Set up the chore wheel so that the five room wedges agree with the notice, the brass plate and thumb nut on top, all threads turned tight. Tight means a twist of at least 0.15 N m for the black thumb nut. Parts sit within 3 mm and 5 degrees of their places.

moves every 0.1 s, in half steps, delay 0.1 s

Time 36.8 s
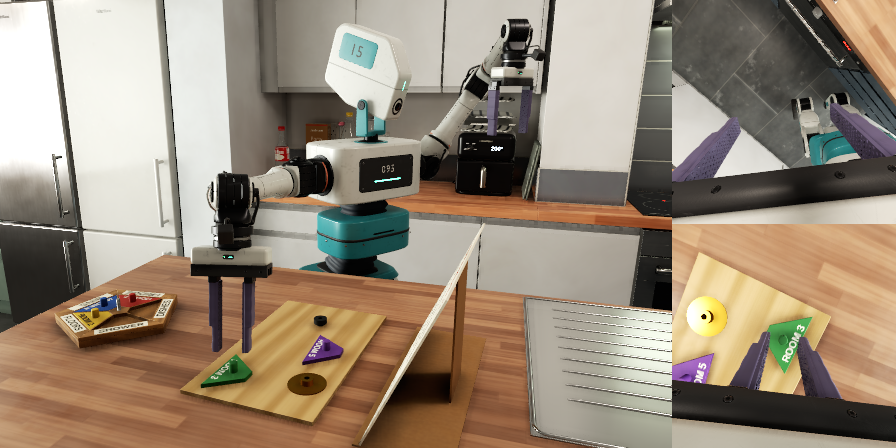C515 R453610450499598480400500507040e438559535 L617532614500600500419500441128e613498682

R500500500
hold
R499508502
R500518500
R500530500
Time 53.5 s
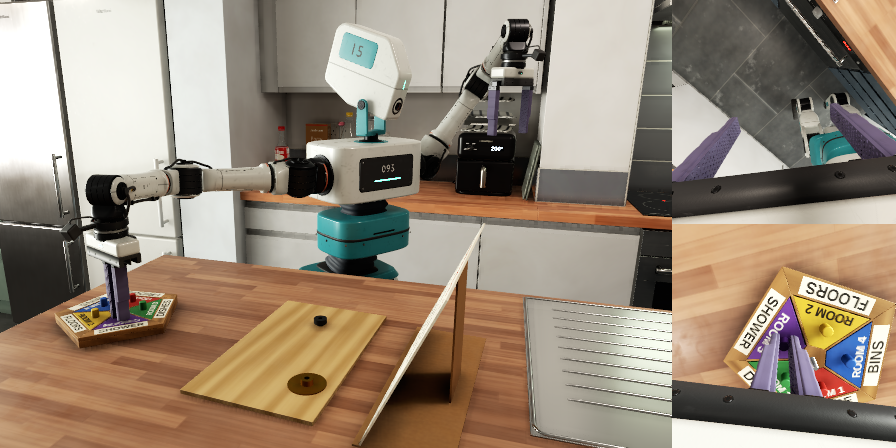C515 R385617498500600500423500563014e402557571 L617532614500600500419500441128e613498682

hold
R500500500500500500526
hold
hold
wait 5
R504478498
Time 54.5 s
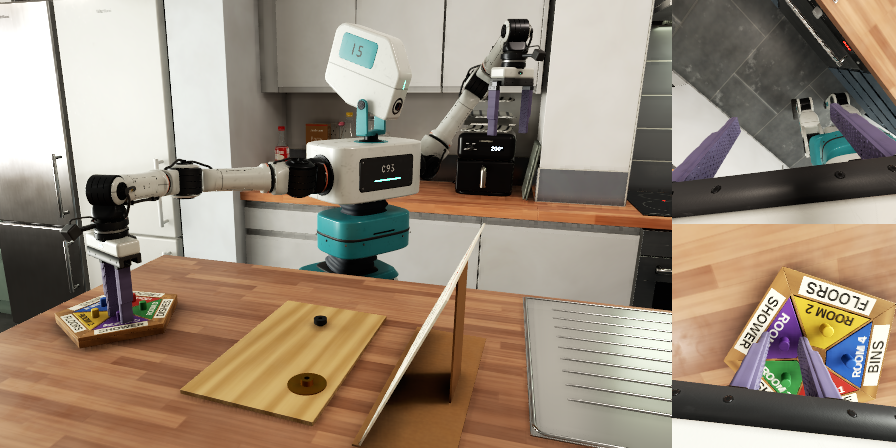C515 R385617498500600500422500563040e402557571 L617532614500600500419500441128e613498682

R514456492498498499503
R547450474494494503500
R582456452491488508500
R602470441490486510500
R607482437488486509500
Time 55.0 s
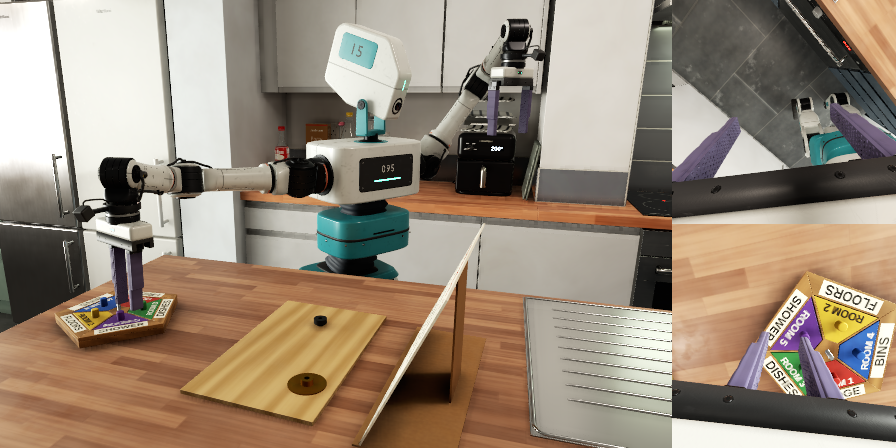C515 R395607492497600496420500559043e403557568 L617532614500600500419500441128e613498682

R609490438487486507500
R611494439488488505500
R611498439490490506500
R612500437490490506500
R612502437490488506500
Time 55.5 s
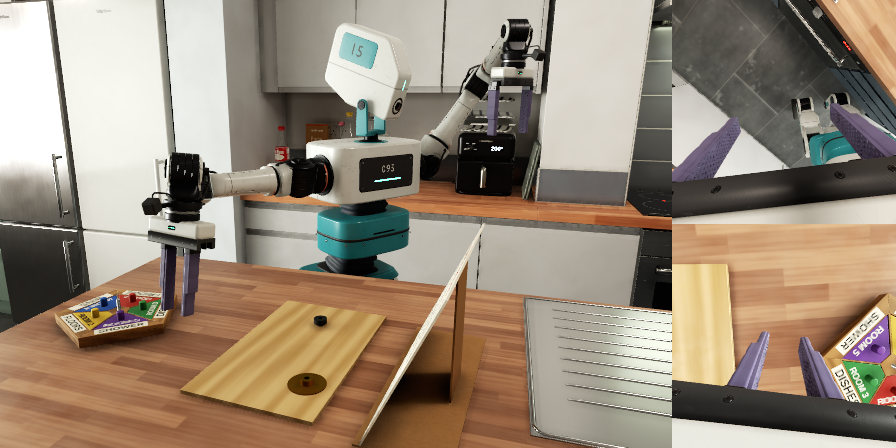C515 R425604475491598484413500550043e412560555 L617532614500600500419500441128e613498682

R609502438489490503500e561508445 Le498500499
R609504438489490503500e564504449
R611504439489490503500
R611508439491490504500
R611510439491490504500
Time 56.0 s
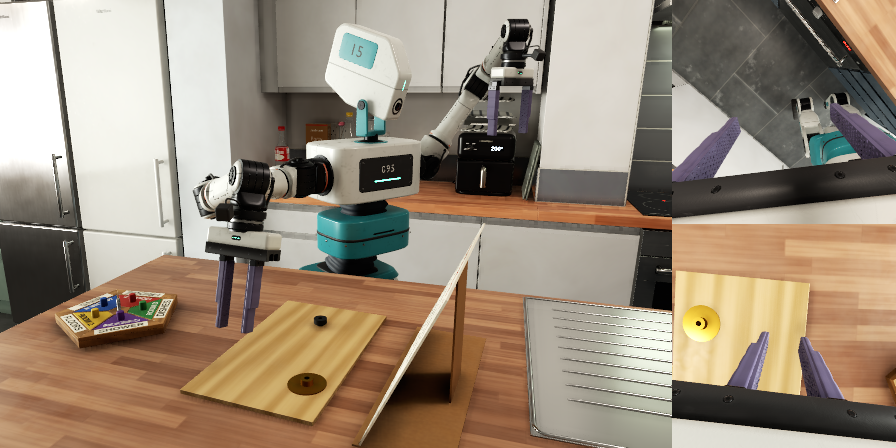C515 R455605458489596475409500541043e430562539 L617532614500600500419500441128e613498682

R609512438488490505500
R601516443488492505500
R575520457492494502500
R544518475493496501500
R518510489
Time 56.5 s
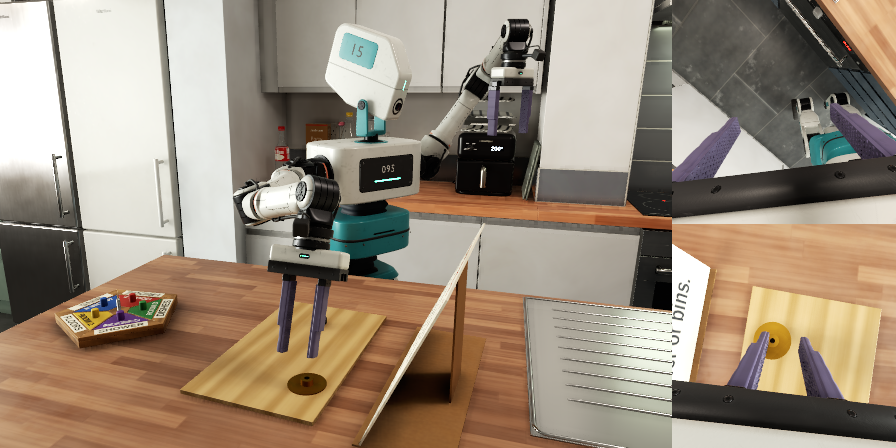C515 R483609443487593467406499534043e455563529 L617533614500600500419500441128e613498682

R505504496498498499500
hold
hold
R499508502
R499518502
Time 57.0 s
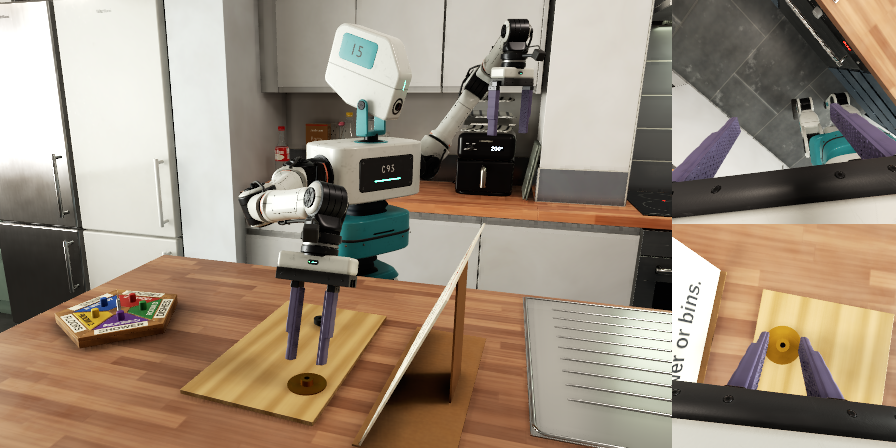C515 R485610442488593465405500533043e456564529 L617533614500600500419500441128e613498682

R499530502
R502536501
R500532500
R500522500
R500510500
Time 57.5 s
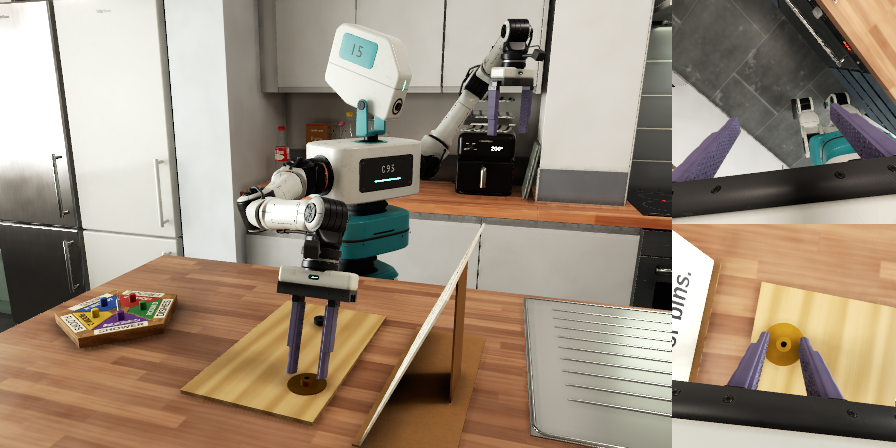C515 R485618442488593465405500533043e455567530 L617533614500600500419500441128e613498682

hold
hold
R500500500500500500460
R500500500500500500460
R500500500500500500460
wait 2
R500500500500500500476
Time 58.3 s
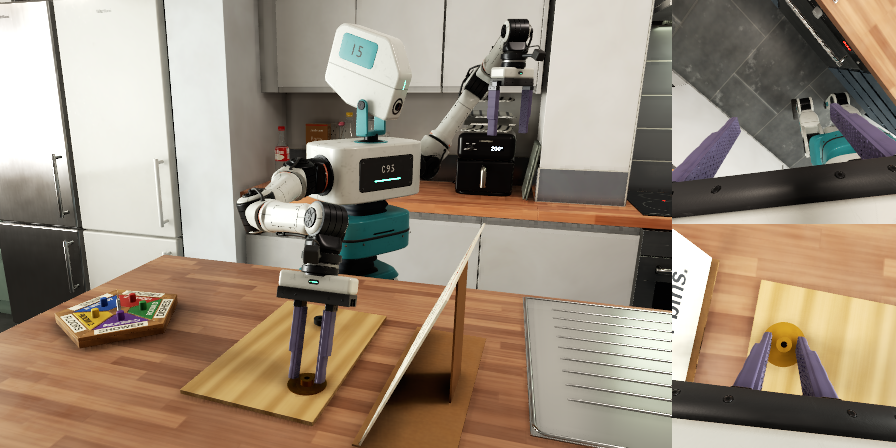C515 R485619442488593465405500533024e455567530 L617532614500600500419500441128e613498682

hold
hold
R495478504
R485456510
R455446527500504500500
R422450548500508500500
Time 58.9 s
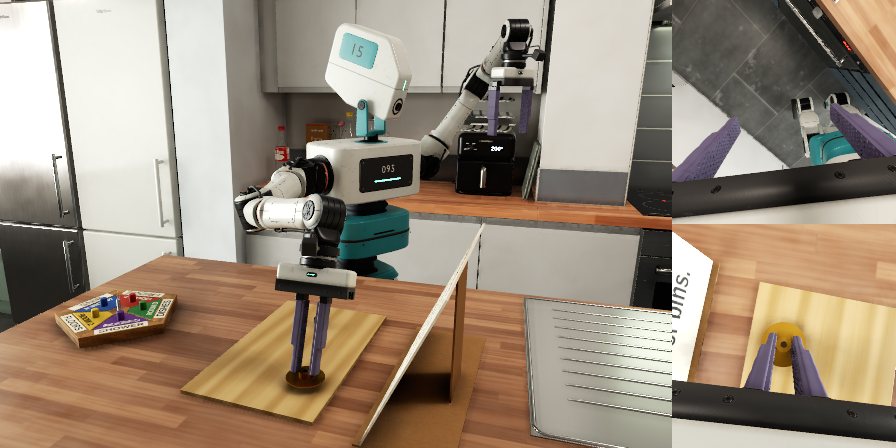C515 R484615443488593465405500533021e453566530 L617533614500600500419500441128e613498682

R402464559500510500500
R396476565503510499500
R395484567503510499500
R395488567502508501500
R394490566502508501500
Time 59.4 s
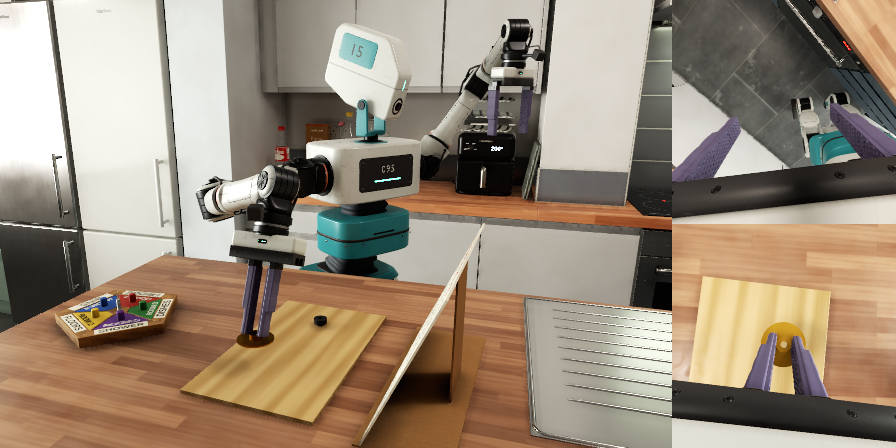C515 R459605458485592465408500540021e427563541 L617533614500600500419500441128e613498682

R394492566503508499500
R394494569503508499500
R395494567500508500500
R394496566500506500500
R394498566503506499500e453482591
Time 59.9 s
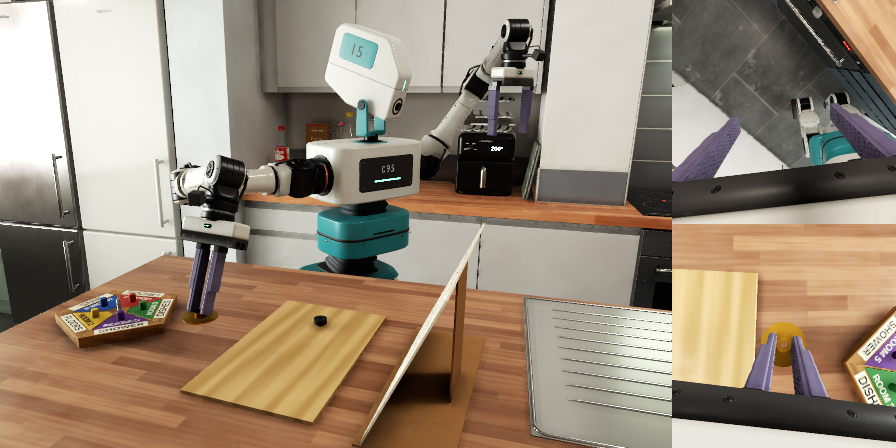C515 R430603477482592466412500547021e406558563 L617532614500600500419500441128e613498682

R395498567503506499500e462490587
R396498565500506500500e469494588
R396502565500508500500e476492583
R396504565502508501500e482496580
R397506564502506501500
